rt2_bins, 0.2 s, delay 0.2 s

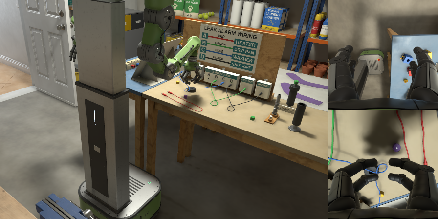R 445 -198 86, 1 -1 -100, -85 53 -1, 20, tips 18 -18 131, 18 18 131, -18 18 130, -18 -18 130. L 235 589 129, 0 0 -100, 100 -7 0, 126, tips 18 74 147, 18 -74 147, -18 -74 147, -18 74 147. Base. Camera -1020 -1007 746, 73 50 -46, 58 -81 5

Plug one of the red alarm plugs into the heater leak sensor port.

0 112 149 116 127 128 149 214 128 128 128 128 128 128 128 128 128 128 128 128 128 128 128 128 128 128 0 128 128 128 128 128 128 128 128 128 128 128 128 128 128 128
